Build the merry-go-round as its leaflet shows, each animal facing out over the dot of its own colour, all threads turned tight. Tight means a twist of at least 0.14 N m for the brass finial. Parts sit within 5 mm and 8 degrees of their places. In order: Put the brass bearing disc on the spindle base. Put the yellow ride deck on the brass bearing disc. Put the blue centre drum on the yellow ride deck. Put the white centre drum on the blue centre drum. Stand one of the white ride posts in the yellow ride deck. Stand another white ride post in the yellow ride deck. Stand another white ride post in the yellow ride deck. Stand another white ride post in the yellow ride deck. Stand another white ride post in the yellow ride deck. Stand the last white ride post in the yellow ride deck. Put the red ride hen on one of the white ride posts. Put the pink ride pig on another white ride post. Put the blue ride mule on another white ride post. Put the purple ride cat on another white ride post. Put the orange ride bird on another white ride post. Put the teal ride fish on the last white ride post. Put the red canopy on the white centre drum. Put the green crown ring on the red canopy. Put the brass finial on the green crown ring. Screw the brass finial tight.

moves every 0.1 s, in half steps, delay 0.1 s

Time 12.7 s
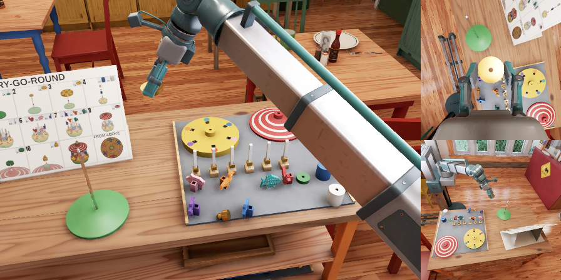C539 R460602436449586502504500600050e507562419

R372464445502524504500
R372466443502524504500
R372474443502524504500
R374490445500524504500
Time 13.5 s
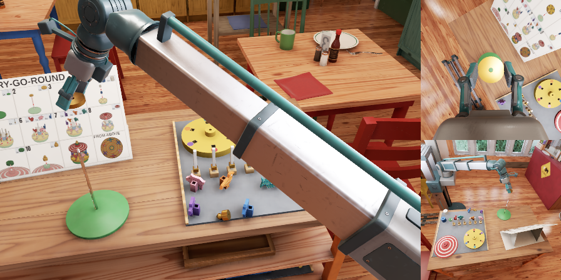C539 R421601420448584516530500595050e471560398

R488626495
R498618498
R500590500
R502564498
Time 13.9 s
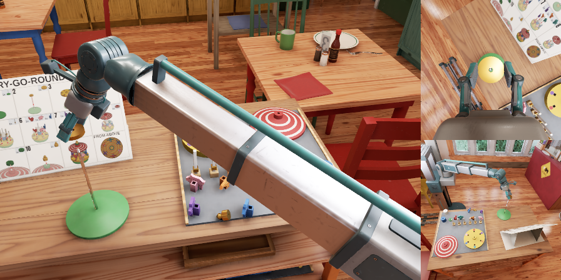C539 R418622419448584518531500595050e467578395

R502534500
hold
hold
hold
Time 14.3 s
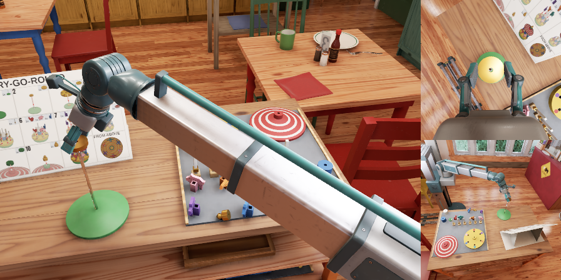C539 R418628419448584517531499595050e468585394

hold
R500502498
R500506498
R500510496
R500512498
R500514498
